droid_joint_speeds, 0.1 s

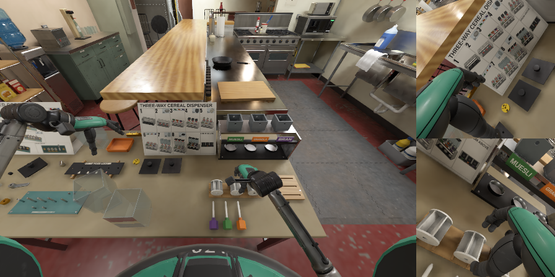R joints -13 18 -18 121 1 -67 29, 375 -136 888, -1 10 -100, 100 0 -1, 63, tips 15 8 124, 24 86 125, 6 86 125, -10 40 66, -22 39 60. L joints 6 50 12 106 65 -79 -19, 454 385 1066, 1 1 -100, -90 43 0, 96, tips 15 12 123, 21 -106 124, 4 -106 125, -13 -107 122, -28 -104 102. Torso joints 397. Base. Head 0 45. Camera 86 0 1457, 70 0 -71, 0 -100 0

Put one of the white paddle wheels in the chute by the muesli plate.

[-0.03, -0.02, -0.03, -0.23, -0.06, 0.26, 0.02, 0.34, 0.000, 0.000, 0.000, 0.000, 0.000, 0.000, 0.000, 0.000, 0.000, 0.000, 0.000, 0.000, 0.000, 0.000, 0.000, -0.01, 0.00, 0.01, 0.01, 0.00, 0.00, 0.01, 0.00, 0.000, 0.000, 0.000, 0.000, 0.000, 0.000, 0.000, 0.000, 0.000, 0.000, 0.000, 0.000, 0.000, 0.000, 0.000, 0.000, 0.000, 0.000, 0.00, 0.00, 0.00]
